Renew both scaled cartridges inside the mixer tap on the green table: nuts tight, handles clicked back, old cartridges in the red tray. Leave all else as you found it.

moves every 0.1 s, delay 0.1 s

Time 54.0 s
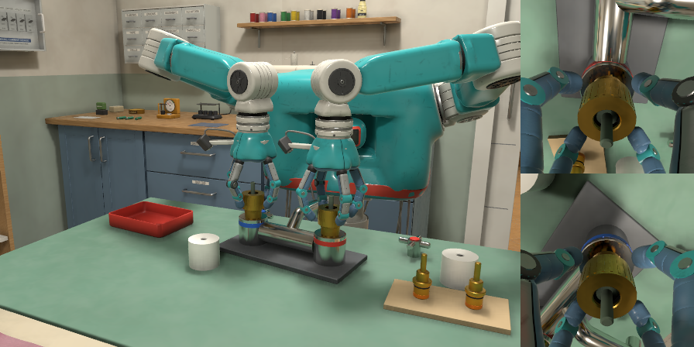C512 R501560462500600500575500566055t500466623i534500623m500534623r466500623e453495516 L534561440500600500485500599055t500534623i534500623m500466623r466500623e604497455

R500498501500555500500 L500499501500556499500
R500498501500555501500 L500499501500555500500
R500499501500552501500 L501499501500551500500
R501499500500545500500 L501498501500544499500e500501500
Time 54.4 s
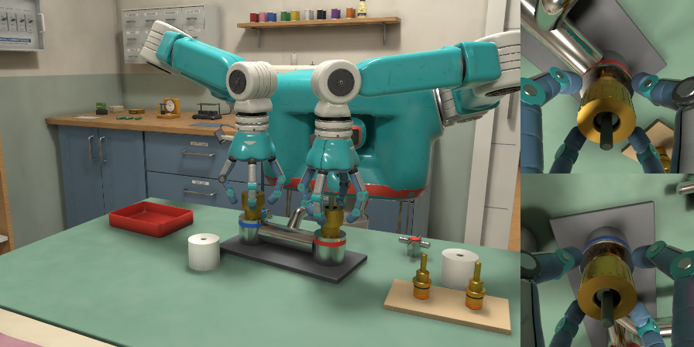C512 R501560462500600500599500490055t500466623i534500623m500534623r466500623e455491516 L534561440500600500563500578055t500534623i534500623m500466623r466500623e605500454

R501499501500527500500e504493501 L500498501500527499500
hold
R500498501500501500500
hold
